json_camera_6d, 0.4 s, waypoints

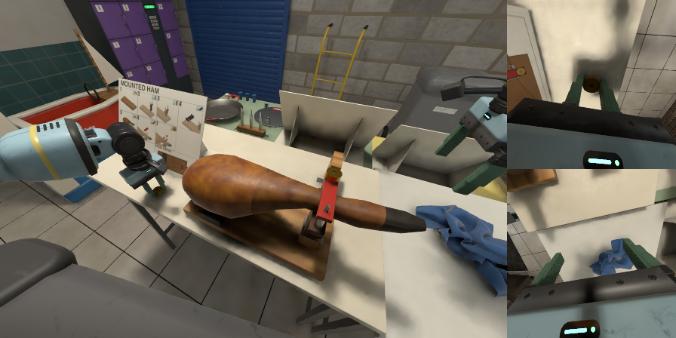R 408 -4 349, 0 71 70, 42 -64 65, 110. L -328 71 585, 0 71 70, -58 57 -58, 30. Base. Head 14 45. Camera 478, 0 -71 -70
{"right": {"position": [0.408, -0.004, 0.349], "rotation": [-0.910, -0.290, 0.297, 0.416, -0.637, 0.649], "gripper": 0.110}, "left": {"position": [-0.328, 0.071, 0.585], "rotation": [0.812, 0.413, -0.412, -0.584, 0.571, -0.578], "gripper": 0.030}, "base": [0.000, 0.000, 0.000], "head": [0.248, 0.779]}

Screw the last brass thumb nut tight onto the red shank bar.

{"right": {"position": [0.408, -0.004, 0.349], "rotation": [-0.910, -0.290, 0.298, 0.416, -0.636, 0.651], "gripper": 0.110}, "left": {"position": [-0.328, 0.070, 0.584], "rotation": [0.803, 0.422, -0.421, -0.596, 0.563, -0.573], "gripper": 0.022}, "base": [0.001, 0.000, 0.000], "head": [0.249, 0.779]}
